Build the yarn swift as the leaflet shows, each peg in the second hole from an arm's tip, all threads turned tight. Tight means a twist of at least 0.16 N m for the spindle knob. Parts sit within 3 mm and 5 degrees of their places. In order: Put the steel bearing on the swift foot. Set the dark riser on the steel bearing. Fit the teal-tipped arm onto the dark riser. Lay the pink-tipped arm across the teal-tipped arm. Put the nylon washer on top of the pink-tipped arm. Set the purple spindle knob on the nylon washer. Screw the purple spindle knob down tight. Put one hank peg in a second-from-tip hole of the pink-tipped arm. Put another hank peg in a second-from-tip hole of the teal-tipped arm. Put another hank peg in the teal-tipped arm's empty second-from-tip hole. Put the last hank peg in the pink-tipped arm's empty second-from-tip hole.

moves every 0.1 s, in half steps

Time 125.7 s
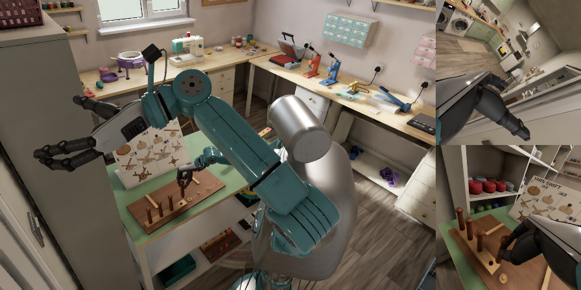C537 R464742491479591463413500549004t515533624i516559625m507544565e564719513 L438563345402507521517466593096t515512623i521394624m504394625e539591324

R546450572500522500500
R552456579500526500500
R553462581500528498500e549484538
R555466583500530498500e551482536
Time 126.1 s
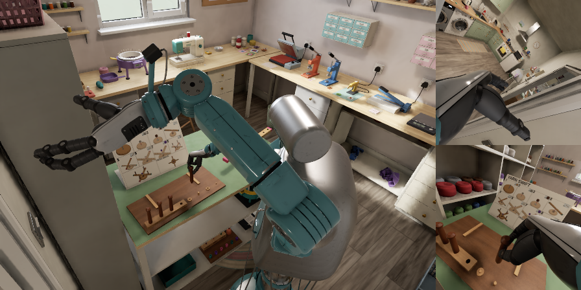C537 R475733508472591468424500565004t515533624i516559625m507545564e573716520 L438563345402507521517466593096t515512623i521394624m504394625e539591324

R559470585500532500500
R559472585500532500500
R559474583500534498500
R561478583500536498500
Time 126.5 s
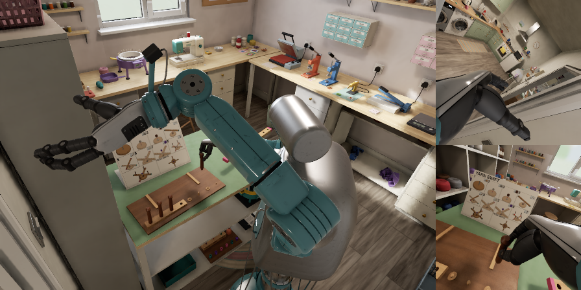C537 R486728524466590474440500580004t515533624i516559625m507545564e585713526 L439563345402507521517466593096t515512623i521394624m504394625e539591324

R563480582500536500500
R563480582500536500500
R565480582502536498500
R565482582502536498500e540488505
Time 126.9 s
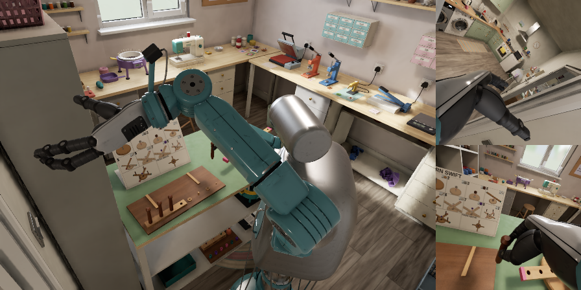C537 R502722544460590486467500594004t515533624i516559625m507545564e595711527 L438563345402507521517466593096t515512623i521394624m504394625e539591324

R565484582500538498500e536490503
R568486580500538498500e530492499
R568486580500536500500e528496496
R568488580500536500500e524496496
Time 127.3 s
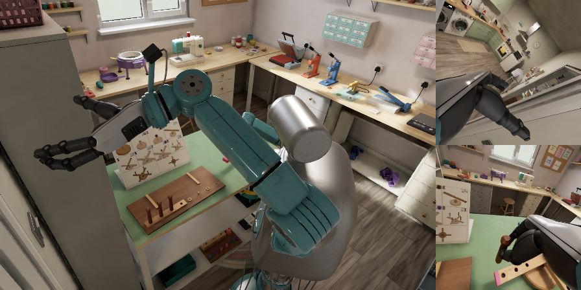C537 R517719562457590497493501600004t515533624i516559625m507545564e603709527 L438563345402507521517466593096t515512623i521394624m504394625e538591324

R570490578500536498500
R570490578502534498500
R572490576502532498500
R572490576500532500500
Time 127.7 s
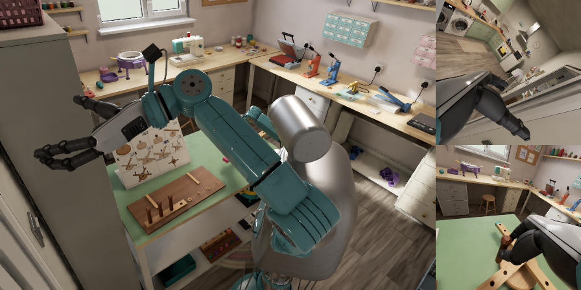C537 R532717580458591508518500598004t515533624i516559625m507545564e607708526 L438563345402507521517466593096t515512623i521394624m504394625e539591324

R572494576500530500500e514492501
R572496574500528498500e516488505
R572494574502526498500e512488505
R574496574502524500500e510490505
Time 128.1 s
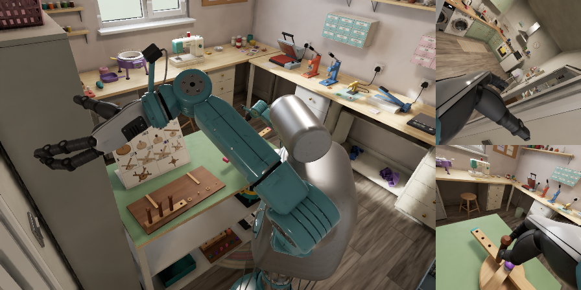C537 R548716596461591516538501592004t515533624i516559625m507545564e610706526 L438563345402507521517466593096t515512623i521394624m504394625e539591324

R576500575500516500500
R578502573500510498500
R578504571t503515495m500500499
R578508571
